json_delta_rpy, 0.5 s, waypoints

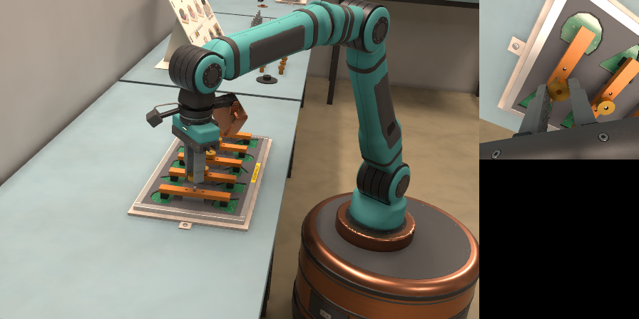R 595 627 83, 0 0 -100, 62 -79 0, 24. Camera 461 1683 647, 4 -90 -44, -100 -7 6

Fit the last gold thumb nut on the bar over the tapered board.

{"arm": {"position": {"x": -0.8, "y": 0.9, "z": -1.6}, "rotation": {"roll": 0.0, "pitch": 0.1, "yaw": 0.5}, "grip": 0.00}}
